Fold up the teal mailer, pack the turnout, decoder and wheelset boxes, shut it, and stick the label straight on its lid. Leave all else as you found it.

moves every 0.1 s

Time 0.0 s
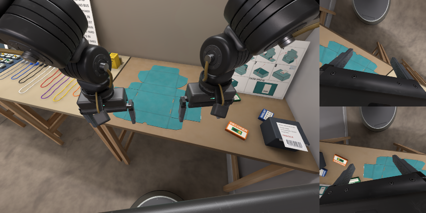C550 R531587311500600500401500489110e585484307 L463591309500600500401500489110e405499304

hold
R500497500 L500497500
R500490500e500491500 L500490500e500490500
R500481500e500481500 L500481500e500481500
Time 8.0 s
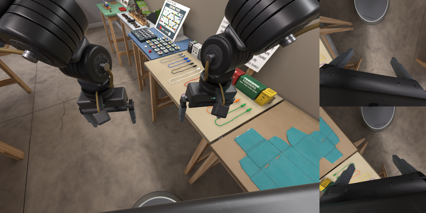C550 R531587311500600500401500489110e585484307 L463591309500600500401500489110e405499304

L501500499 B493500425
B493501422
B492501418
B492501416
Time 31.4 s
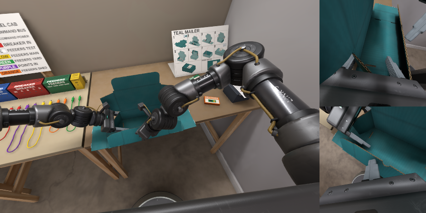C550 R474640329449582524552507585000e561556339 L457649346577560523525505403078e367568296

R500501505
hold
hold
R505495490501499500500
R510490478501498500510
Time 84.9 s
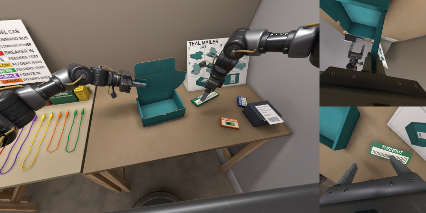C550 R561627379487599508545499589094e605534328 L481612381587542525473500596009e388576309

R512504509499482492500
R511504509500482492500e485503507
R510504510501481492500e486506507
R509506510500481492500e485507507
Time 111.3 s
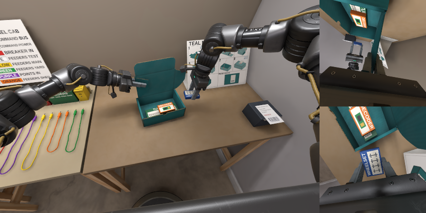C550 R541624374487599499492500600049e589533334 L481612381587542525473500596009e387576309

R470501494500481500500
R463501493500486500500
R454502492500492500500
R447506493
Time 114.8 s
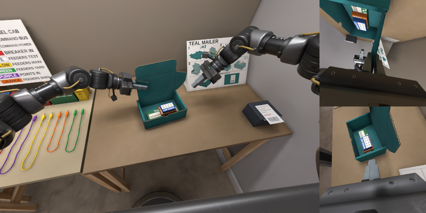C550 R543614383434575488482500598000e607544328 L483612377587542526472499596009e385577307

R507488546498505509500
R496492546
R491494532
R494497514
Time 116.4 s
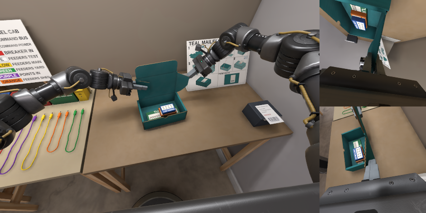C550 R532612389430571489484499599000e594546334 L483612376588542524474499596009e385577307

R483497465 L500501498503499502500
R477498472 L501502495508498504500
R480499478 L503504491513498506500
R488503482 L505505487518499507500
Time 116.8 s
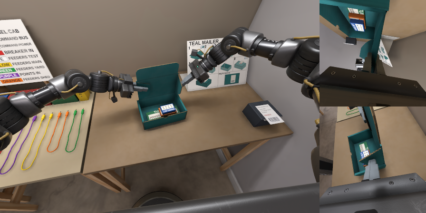C550 R526611379431571488483500599000e604548330 L484612374586542529473489596009e383578305

R496505484 L506507486519500508500
R501508486 L506509487519500508500
R503510488 L506510487519500508500
R504513489 L506512487519500508500
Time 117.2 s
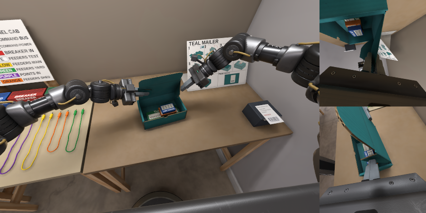C550 R526614373430571488483500599000e609550328 L485614368581540543475458587009e379582302

R505515489 L507513488519500508500e496511492
R505516490 L506515489518500508500
R505518491 L506516490518500508500
R505519493 L506516490518500508500
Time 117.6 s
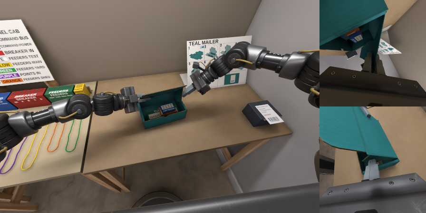C550 R528621369430571488483500599000e612554326 L487618364577534553480434572009e378587298

R504519494 L505517491519500508500
R513509498 L504515494514500507500
R527490506 L503510497507500504500
R532471510501499498517
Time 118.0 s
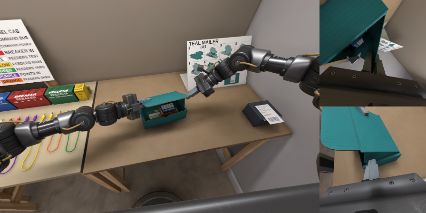C550 R535621369430571488483500599000e616555324 L488621361575530559485421559009e378594294

R523459508501498493500
R508453503502497489536
R497448501502497486500
R485455497502497486528
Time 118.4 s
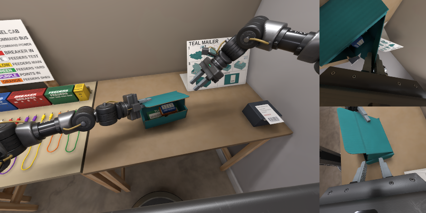C550 R538605370439579488480499598036e614540324 L488622361575530559485421559009e378594294

R471466494502497487500
R458483492502497489510
R449493491502497491500
R446500490502497493509
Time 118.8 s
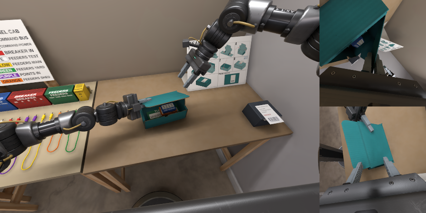C550 R524596367453587489476500597060e601530329 L488622361575530559485421559009e379594294

R445502489501497495500
R451507487501498495506
R459514483501498496500
R472515485501499497500
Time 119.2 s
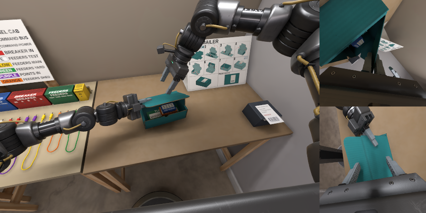C550 R503599360460591489473500596075e585529334 L489622361575530559485421559009e379594294

R487510491
hold
hold
hold
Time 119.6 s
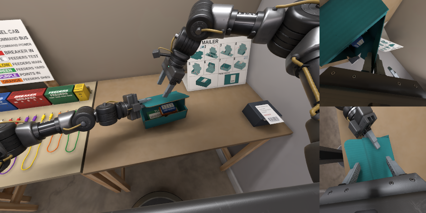C550 R501601359461591489473500596075e582531335 L488622361575530559485421559009e378594294

R499509495500501500500
R498519489500502500509
R499527487
R501528491500501500517
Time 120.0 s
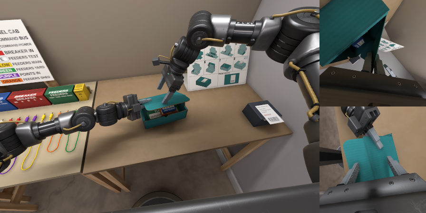C550 R501607356460591490475500597081e584535336 L489622361575530559486420559009e378594294

R500529498
R498529504500500500493
R496528511 L499499502499499498500
R494525515501500500481 L501499500500500498500
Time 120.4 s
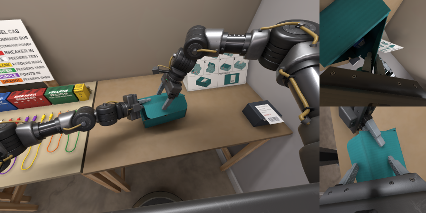C550 R500618357461591489474501597080e583541337 L488623362574531560486420558009e378594294

R494518515 L502501497501501499500
R495510511501500500488 L503502495501502500500
R497505506 L503502495501501500500
R498504503 L503503496501501500500
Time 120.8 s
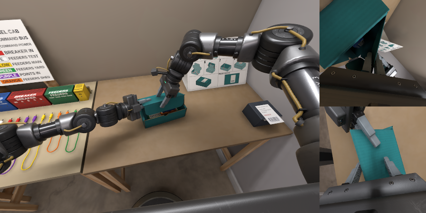C550 R499622360461591489474500597064e579544338 L488623362574529561486418556009e379595294

R498504503
hold
L502502497
hold
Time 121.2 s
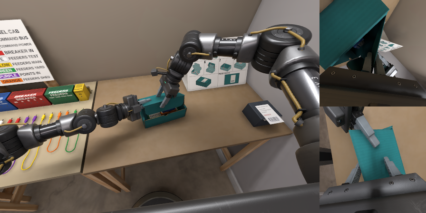C550 R499622360461591489474500597063e579544338 L488623361574529561487417555009e379596293

hold
L502501497498504502510
L501501497497507504519
L500501497496509507500
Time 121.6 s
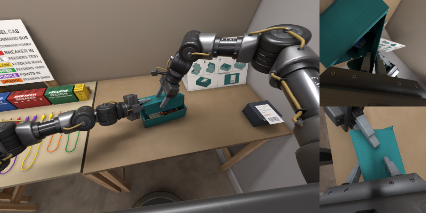C550 R499622360461591489474500597064e579544338 L488623361575533557493418557021e378593294

L499501499495509508521
L498500499495510511500
L497502498495511514508
L496502498495512515500
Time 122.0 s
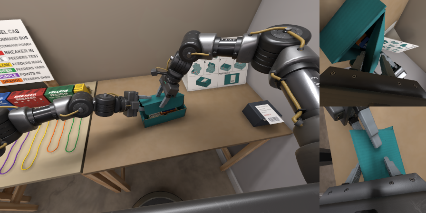C550 R499622361461591490474500597064e579544338 L487624360576548544514422561043e379583300

L496502498494512515508
L496502498494511516500e514463522
L495501497495511516509
L495501498495511516500
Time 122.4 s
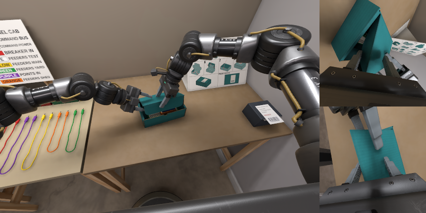C550 R498622360460591490474500597064e579544338 L485624359570566529538432563060e383570308

L494501498494512516508
L494500498494512516500
L493500498495512516511
L492500498495511516500
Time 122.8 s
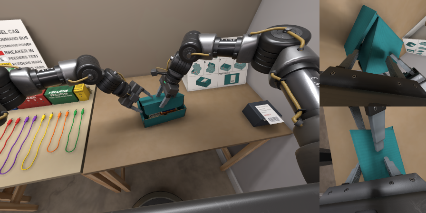C550 R498622360460591490474500597064e579544338 L483625358557581513561447559079e391558315

L492499499495511515513
L492499498496508512500
R500502500501501500500 L493501497497505508500
R501506499505500502500 L495505495
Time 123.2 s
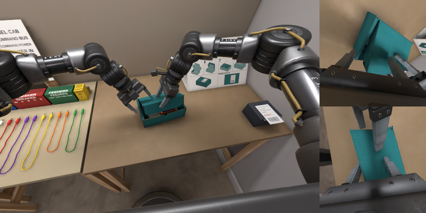C550 R498622360460591491475499597064e579544338 L480624357546589504574460555093e399550318

R501510497510500503500 L499508494
R502513496513500504500 L502511494
R501514496513500505500 L503511495
R501514497513500505500 L503511495
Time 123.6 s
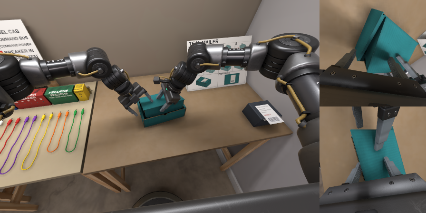C550 R499627359455589507475480595064e586549336 L480628355545589504574460554093e399553318

R501513497512500504500 L502510495
R501509498508500502500 L500507497
hold
R500501500500500500500 L500500500500501500500
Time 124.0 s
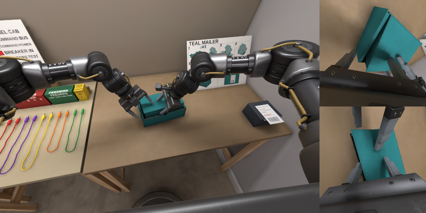C550 R499629358452586516476470592064e591553335 L481631354545589504574460555093e399554318

R500501500 L500500500
hold
hold
hold
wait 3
